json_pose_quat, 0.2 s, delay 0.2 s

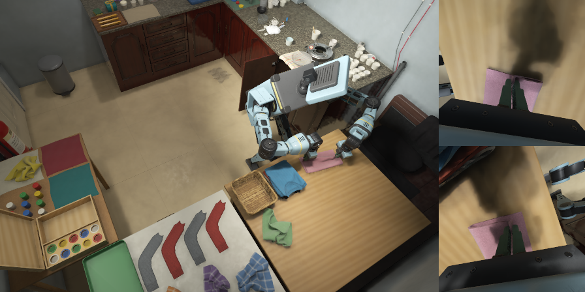R 445 -86 797, 1 0 -100, -98 21 -1, 6. L 516 124 794, -16 4 -99, 97 -20 -17, 5. Base. Camera 1056 -1060 2361, -50 27 -83, 44 90 3
{"right": {"position": [0.445, -0.086, 0.797], "rotation": [0.002, -0.629, 0.777, -0.002], "gripper": 0.006}, "left": {"position": [0.516, 0.124, 0.794], "rotation": [0.067, -0.772, -0.630, 0.052], "gripper": 0.005}, "base": [0.000, 0.000, 0.000]}

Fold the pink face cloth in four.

{"right": {"position": [0.443, -0.086, 0.790], "rotation": [0.002, -0.630, 0.777, -0.002], "gripper": 0.007}, "left": {"position": [0.515, 0.124, 0.790], "rotation": [0.071, -0.774, -0.627, 0.052], "gripper": 0.003}}
